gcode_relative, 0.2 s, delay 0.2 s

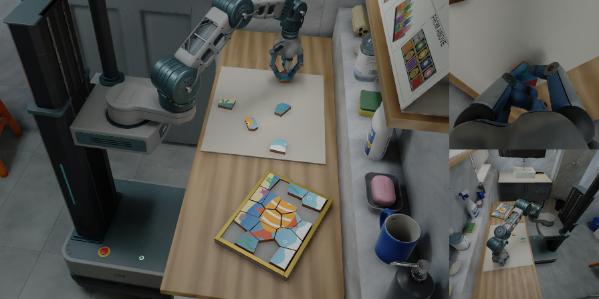R 538 366 44, 0 0 -100, -23 97 0, 0, tips 0 22 127, 23 0 160, 0 -18 94, -23 0 160. Base. Camera 537 -1071 1047, -11 70 -71, 99 17 2

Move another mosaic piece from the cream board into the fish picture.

G91 G1 X-0.4 Y-18.3 Z10.5 A0.0 B0.0 C-1.0 S0.0
